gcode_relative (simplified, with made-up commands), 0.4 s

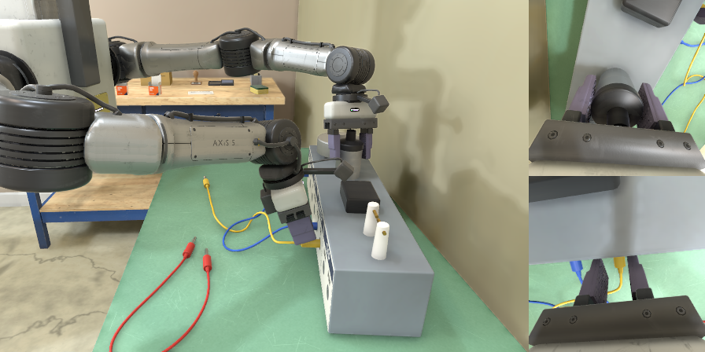R 619 -195 894, 33 7 -94, 20 -98 0, 29. L 695 -25 986, 8 -25 -97, -95 -31 0, 52. Base. Camera 660 -810 1253, -16 91 -39, 98 18 1

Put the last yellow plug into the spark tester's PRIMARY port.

T1 G91 G1 X-44.0 Y35.5 Z27.3 A0.1 B0.1 C16.3 S28.6
T2 G91 G1 X0.0 Y0.0 Z0.0 A0.0 B0.0 C0.0 S42.1
